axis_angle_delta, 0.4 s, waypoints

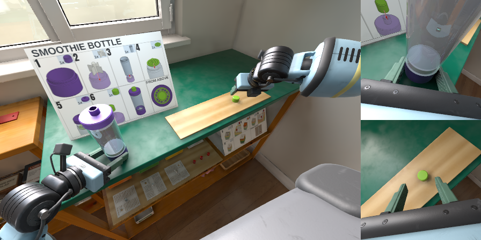R 569 -445 919, 55 -22 -81, -38 -92 -1, 60. L 517 65 856, 61 -68 -40, -75 -67 0, 61. Camera 207 -31 1256, 65 -27 -71, -38 -93 0

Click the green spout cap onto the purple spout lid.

right position: 0.6 -0.7 -1.1; rotation: -0.19 -0.48 0.86 2.9
left position: 0.0 0.0 0.0; rotation: 0.43 -0.22 0.87 0.1; gripper: 5.1
